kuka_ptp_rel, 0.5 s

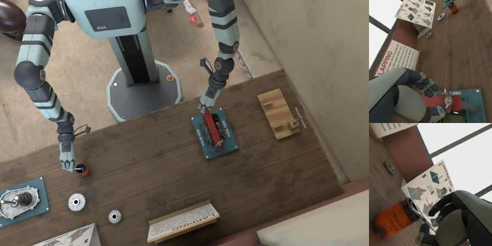R joints 105 6 -3 99 -12 70 -23, 606 -244 64, 62 -15 -77, 79 12 60, 8, tips 15 24 91, 15 54 92, 6 36 62, -8 33 55. L joints 152 28 -27 119 -26 -11 -67, 440 326 180, 0 1 -100, -80 60 1, 25, tips 12 -20 104, 20 -59 105, 5 -58 105, -9 -34 55. Torso joints 806. Base. Camera 879 213 1335, -31 2 -95, 12 99 -2

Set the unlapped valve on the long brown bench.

R: PTP_REL {A1 5.07, A2 11.26, A3 18.37, A4 -1.16, A5 25.51, A6 -23.36, A7 6.73}
R: GRIP(8.3)
L: PTP_REL {A1 -0.03, A2 0.03, A3 0.00, A4 -0.05, A5 -0.01, A6 -0.03, A7 0.00}
L: GRIP(25.3)
